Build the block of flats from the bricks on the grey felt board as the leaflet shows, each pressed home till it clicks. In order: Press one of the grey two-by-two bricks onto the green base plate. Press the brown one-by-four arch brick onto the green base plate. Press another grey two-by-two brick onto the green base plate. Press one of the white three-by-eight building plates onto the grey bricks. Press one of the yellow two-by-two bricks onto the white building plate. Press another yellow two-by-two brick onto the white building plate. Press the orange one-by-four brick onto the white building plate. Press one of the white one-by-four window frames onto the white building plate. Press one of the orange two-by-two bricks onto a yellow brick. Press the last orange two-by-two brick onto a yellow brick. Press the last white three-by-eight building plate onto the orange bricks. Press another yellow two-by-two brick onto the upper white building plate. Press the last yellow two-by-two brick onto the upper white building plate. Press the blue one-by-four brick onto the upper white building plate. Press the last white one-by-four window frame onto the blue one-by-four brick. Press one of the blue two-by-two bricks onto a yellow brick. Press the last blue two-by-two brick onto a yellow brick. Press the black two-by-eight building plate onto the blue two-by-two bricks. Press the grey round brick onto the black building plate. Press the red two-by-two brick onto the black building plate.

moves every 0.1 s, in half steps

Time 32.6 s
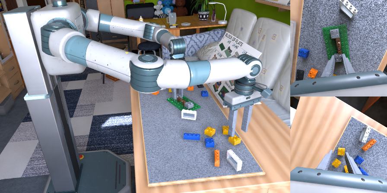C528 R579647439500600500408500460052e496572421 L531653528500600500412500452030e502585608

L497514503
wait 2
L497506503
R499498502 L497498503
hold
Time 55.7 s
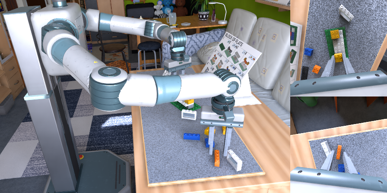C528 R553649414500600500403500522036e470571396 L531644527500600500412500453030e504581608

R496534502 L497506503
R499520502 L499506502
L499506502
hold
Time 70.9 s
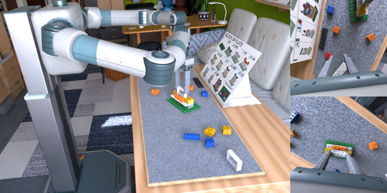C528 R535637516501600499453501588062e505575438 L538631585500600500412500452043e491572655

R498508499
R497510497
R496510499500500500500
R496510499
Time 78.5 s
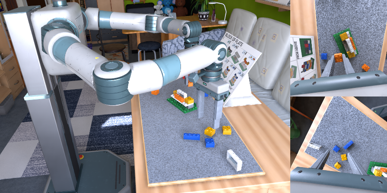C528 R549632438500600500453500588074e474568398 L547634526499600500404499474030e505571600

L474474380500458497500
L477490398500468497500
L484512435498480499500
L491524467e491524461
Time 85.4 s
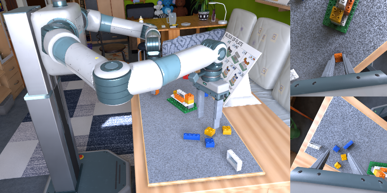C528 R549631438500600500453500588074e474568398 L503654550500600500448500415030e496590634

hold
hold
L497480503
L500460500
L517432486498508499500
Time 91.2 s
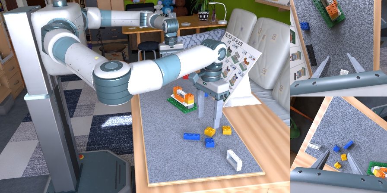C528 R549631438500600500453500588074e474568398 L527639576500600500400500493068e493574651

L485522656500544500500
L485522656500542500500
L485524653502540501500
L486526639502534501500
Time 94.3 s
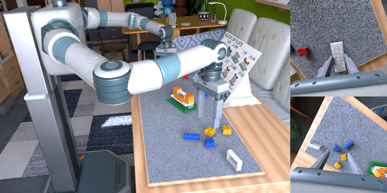C528 R549631438500600500453500588074e474568398 L524656616500600500404500528047e469579681

L503430461501494498500
L507424425500486500500
L510434384500478500500
L514452361500472500500
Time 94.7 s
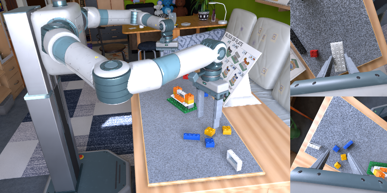C528 R549631438500600500453500588074e474568398 L525644606500600500402500522047e476574675

L515466349500468500500
L515472347500464500500
L515474347498462499500
L514476345498462499500
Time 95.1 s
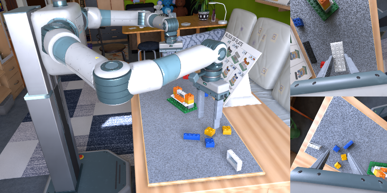C528 R549632438500600500453500588074e474568398 L528639580500600500400500501047e490574656

L515476347498462499500e565490364
L515476347498460499500e558486361
L515474347498460499500e549490356
L515476347498462499500e539492356
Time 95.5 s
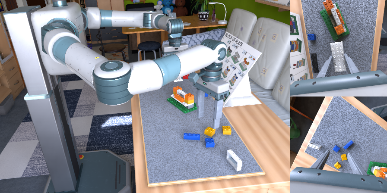C528 R549632438500600500453500588074e474568398 L531635553499600500403499477047e501572632

L515476347498464499500e531490349
Re506496505 L514478351500466497500e522490347
L512486362500472497500e511492361
L511498382500478497500
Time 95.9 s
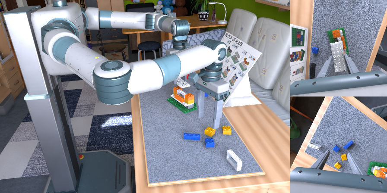C528 R549632438500600500453500588074e474567398 L534632529499600501409499460047e505570606

L507516423497486497500
L505530460
L500526490
L498514499498500499500
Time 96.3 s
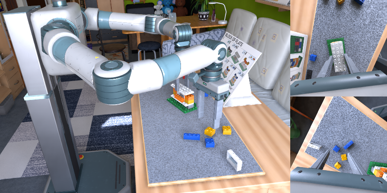C528 R549631437500600500453500588074e474567398 L535635516500600500412500452047e505572596

hold
hold
hold
L499500504
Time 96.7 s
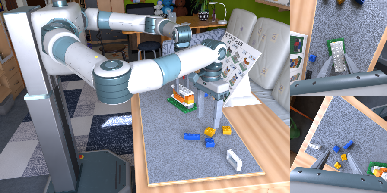C528 R549631438500600500453500588074e474567398 L535636516500600500412500452047e505572596

L499502504
L499506504
L499506502
L497506500
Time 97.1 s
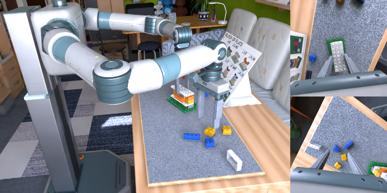C528 R549631438500600500453500588074e474567398 L535637516500600500412500452047e505573596

L497504500
hold
hold
hold
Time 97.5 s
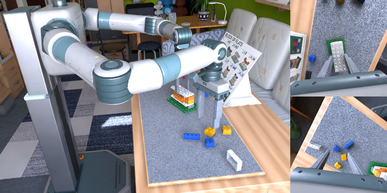C528 R549631438500600500453500588074e474567398 L535638516500600500412500452047e505573596

L499512502
L499524502500498500500
L499532502
L499540502
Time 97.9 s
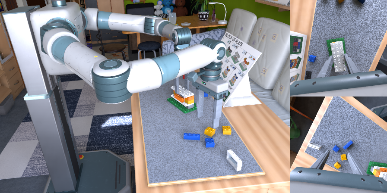C528 R548631438500600500453500588074e474567398 L535638516501600500412501452047e505573595

L499540502
hold
hold
L497522503
L497512503
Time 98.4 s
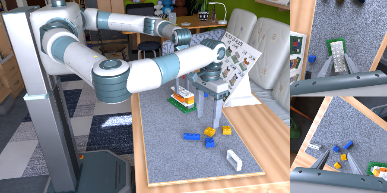C528 R549631438500600500453500588074e474567398 L535639516501600500412501452047e505574595

L497504503
L497498503
hold
L496498502502500501512
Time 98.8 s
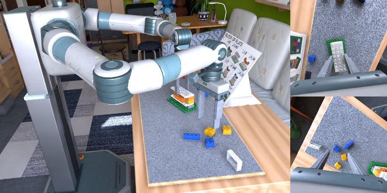C528 R549632438500600500453500588074e474567398 L535639516500600500412500452047e505573596

hold
L497498500500500500500
hold
R499500504500498500477 L497494503
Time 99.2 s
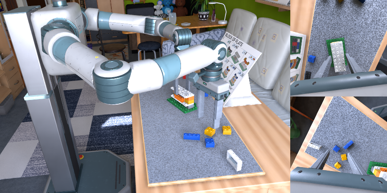C528 R549631438500600500453500588074e474567398 L535639516500600500412500452059e505573596

R503506515500492500500 L496476505
R511518530500484500500 L500454513
R520532551500470500500 L503442549
R526544566500458500500 L510446594
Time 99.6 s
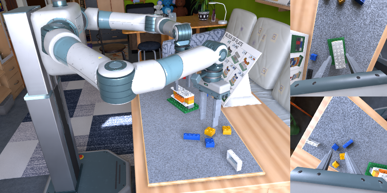C528 R551634441500600500445500584051e477568400 L536633518500600500412500452059e505570598

R528550570500452500500 L514464634
R526554563498456499500 L517484652
R515550541498470499500 L517496659
R506542521 L517502659
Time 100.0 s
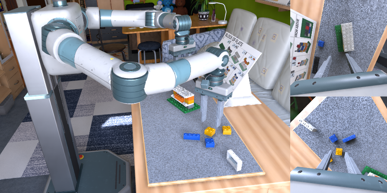C528 R556644452499600500426500567051e484573407 L539629542501600499412500452059e504568620

R501524506 L517502659
L517502659
L518502660
L518502660
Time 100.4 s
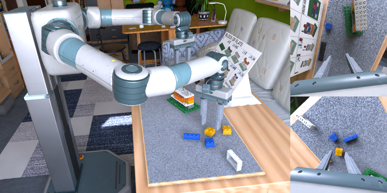C528 R556647453500600500424500566051e484574408 L542630569501600499412500452059e498568643

L516502648
L512502630
R497498500 L509502599
L508500572
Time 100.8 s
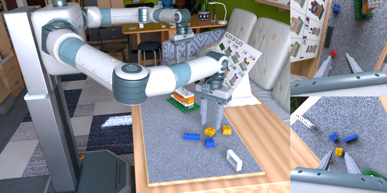C528 R556647453500600500425500566051e484574408 L545630592500600499412500452059e490568658

L502500541
hold
hold
L499498502
hold
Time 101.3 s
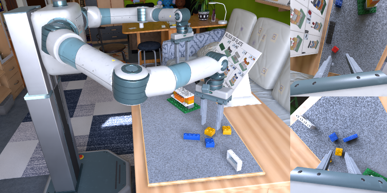C528 R556647453500600500425500566051e484574408 L546630598500600500412500452059e488568661

R497500503
R496514502
R496530502
R496538502
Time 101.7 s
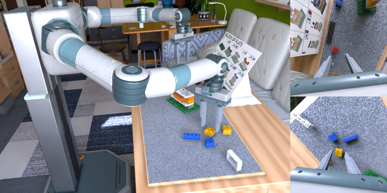C528 R556650453500600500425500566051e484575408 L546630598500600500412500452059e488568661

R499534502
R499522502
hold
hold
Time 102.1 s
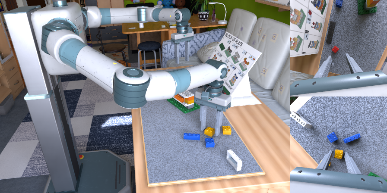C528 R556654453500600500425500566051e484578408 L546630598500600500412500452059e488568661

R497498500501500498460
R497498500500500500460
R497498500500500500460
R499498502500500500470
hold
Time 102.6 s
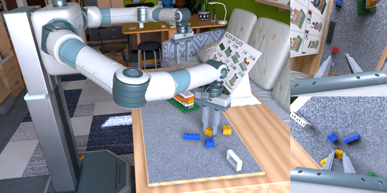C528 R556654453500600500425500566030e484578408 L546630598500600500412500452059e488568661

hold
hold
R497474500
R495452506500498500500
R489422530500490500500
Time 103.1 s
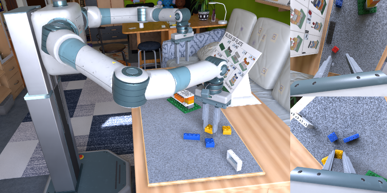C528 R556650453500600500424500565030e483576408 L546630598500600500412500452059e488568661

R478410562500478500500
R467416597500460500500e531468525
R459434622499446502500e541474539
R455452634499436502500
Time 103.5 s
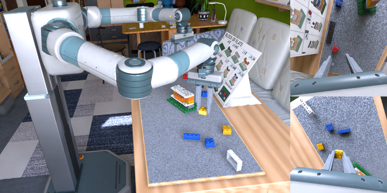C528 R550637470501600500411501545030e487571410 L546630598500600500412500452059e488568661

R452464637499434502500
R453468635502432501500
R453470632502432501500
R454468631502430501500
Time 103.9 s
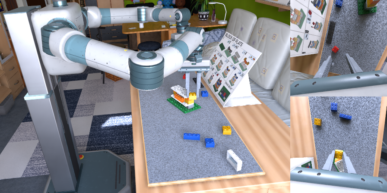C528 R544632490500600500401500511030e495569420 L546630598500600500412500452059e488568661

R455468634500432500500
R452470637500432500500
R452474640502436501500
R455490626502446501500
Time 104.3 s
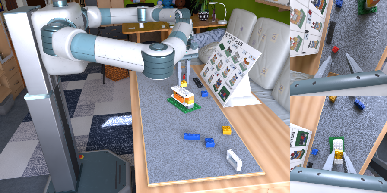C528 R535627516500600500406500466030e504568435 L546630598500600500412500452059e488568661

R462508606502458501500
R475528568500474500500
R486536533
R494530508
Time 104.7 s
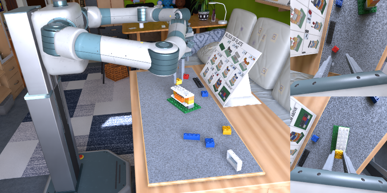C528 R531631528500600499412499452030e509570446 L546630598500600500412500452059e488568661

hold
hold
hold
R500498500
hold
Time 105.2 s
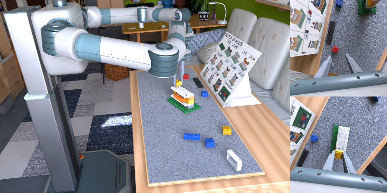C528 R531633528500600500412500453030e509572446 L546630598500600500412500452059e488568661

R500502497
R500504497
R500506497
R500506497
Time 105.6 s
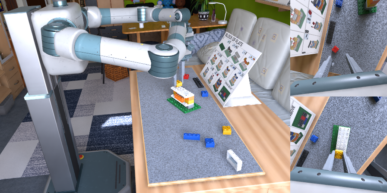C528 R532634527500600500412500452030e509572446 L546630598500600500412500452059e488568661

R498506499
R498506499e500500500
Re502494501
hold
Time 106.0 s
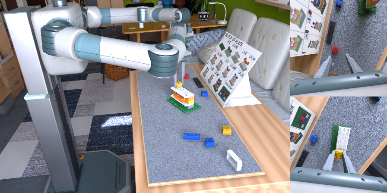C528 R532634527500600500412500453030e509572446 L546630598500600500412500452059e488568661

hold
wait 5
R497500497
hold
R497502497
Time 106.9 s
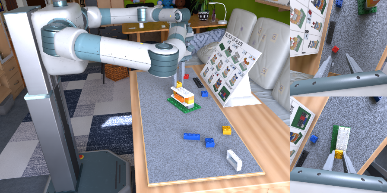C528 R532634527500600500412500453030e509571446 L546630598500600500412500452059e488568661

R498506499
R497510500
R497514500
R497518500
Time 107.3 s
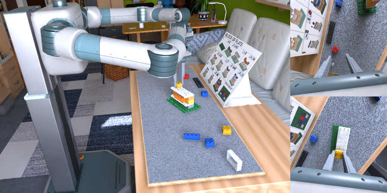C528 R532635527500600500412500453030e509572446 L546630598500600500412500452059e488568661

hold
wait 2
R497506500
R497500500
R497498500
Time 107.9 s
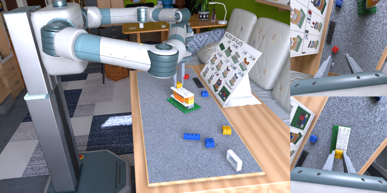C528 R532635527500600500412500453030e509572446 L546631598500600500412500452059e488568661

R497498500500500500513
hold
hold
hold
R497494500
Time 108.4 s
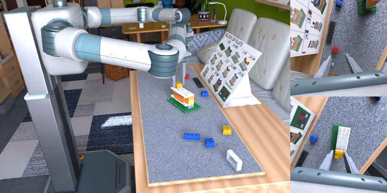C528 R532635527500600500412500453043e509572446 L546630598500600500412500452059e488568661

R498478499
R504458493
R521452463500506500500
R541460425500514500500
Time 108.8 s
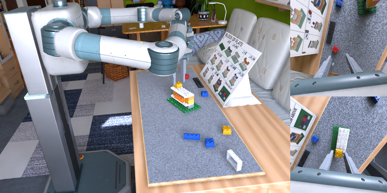C528 R533630526500600500412500453043e509569445 L546630598500600500412500452059e488568661

R556484391500522500500
R566506376500526500500
R570520371500530500500
R570526371500532500509
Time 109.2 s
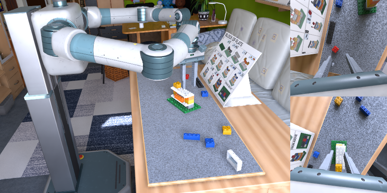C528 R544630506500600500406500466043e503568432 L546630598500600500412500452059e488568661

R570528371500534500500
R570528371498534499500
R570528371500536497500
R570528371500534497500
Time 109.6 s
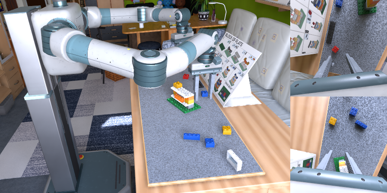C528 R556635484499600500401499486052e497570423 L546630598500600500412500452059e488568661

R570528371498534499500
R569528375498530499500
R562530388498526499500
R552534406500520497500
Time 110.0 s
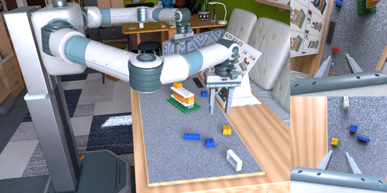C528 R568640462499600501400499505052e494571419 L546630598500600500412500452059e488568661

R534536440500514497500
R518538468
R506526492497502497500
R500512500
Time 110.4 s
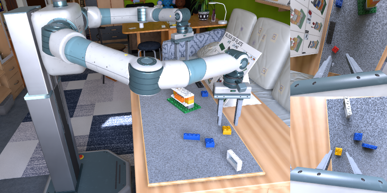C528 R573647454499600501401499511052e494574420 L546630598500600500412500452059e488568661

hold
hold
hold
R499514502
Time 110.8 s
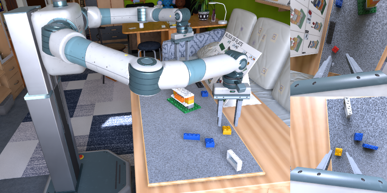C528 R573647454500600500401500511052e494574420 L546630598500600500412500452059e488568661

R499530502
R499540502
R497536500
R497520500
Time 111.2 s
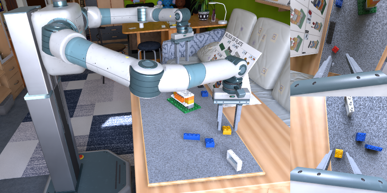C528 R573653454500600500401500511052e494577421 L546630598500600500412500452059e488568661

hold
hold
R497498500500500500460
R497498500500500500460
